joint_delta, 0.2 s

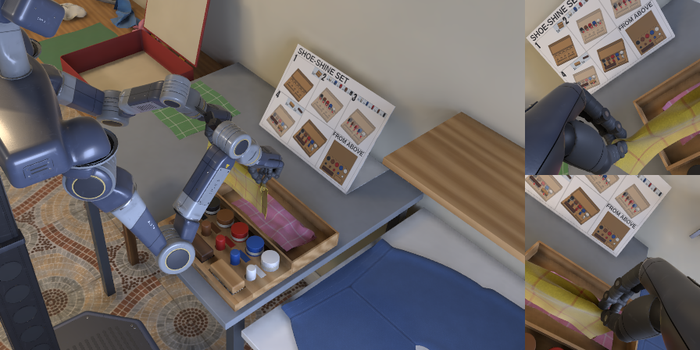R joints 26 34 -21 109 20 -101 2, 511 -227 207, 1 6 -100, 100 8 2, 0, tips 16 40 123, 24 50 125, 7 51 125, -10 43 56, -22 42 51. L joints -3 51 -51 93 8 -104 60, 504 -38 202, 2 -4 -100, -100 -9 -2, 0, tips 16 -31 124, 23 -45 124, 6 -43 123, -10 -43 56, -22 -42 51. Torso joints 663. Base. Camera -196 -1164 1290, 45 59 -67, 82 -58 4

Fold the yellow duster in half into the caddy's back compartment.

R534513521471527508454500t502515495i497492497m499493496r500500500l501499501 L446530505437501517527500t501479493i497508496m499507497r499500500l500500500 B500500500
